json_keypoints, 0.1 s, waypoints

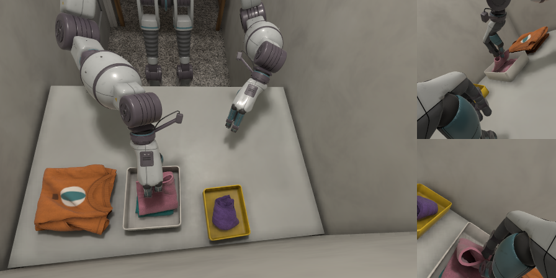R 856 -92 111, 10 -2 -99, 99 -5 10, 0, tips 22 49 152, 29 69 154, 5 67 153. L 656 203 109, 22 -13 -97, -81 52 -26, 29, tips 22 -33 153, 30 -83 154, 6 -83 154. Base. Camera 1035 -42 822, -40 18 -90, 14 98 13
{"right": {"points": [843.6, -90.3, 230.6, 845.6, -91.8, 110.2, 865.5, -92.8, 112.2], "thumb": [21.8, 48.5, 151.7], "index": [29.3, 69.0, 154.3], "middle": [5.4, 66.6, 152.9]}, "left": {"points": [629.4, 219.4, 225.3, 635.8, 216.2, 103.0, 675.8, 190.3, 115.7], "thumb": [21.6, -33.3, 153.2], "index": [29.7, -82.9, 154.4], "middle": [5.7, -83.1, 154.4]}, "base": [0.0, 0.0, 0.000]}

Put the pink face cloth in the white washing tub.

{"right": {"points": [819.6, -89.3, 214.2, 830.3, -91.3, 94.3, 850.0, -92.3, 97.7], "thumb": [24.1, 69.6, 143.6], "index": [28.9, 51.5, 147.0], "middle": [6.3, 61.4, 150.4]}, "left": {"points": [630.8, 218.8, 225.7, 636.7, 215.4, 103.3, 676.9, 189.9, 115.9], "thumb": [21.6, -33.4, 153.2], "index": [29.8, -83.4, 154.4], "middle": [5.8, -83.8, 154.4]}, "base": [-0.4, 0.0, 0.000]}
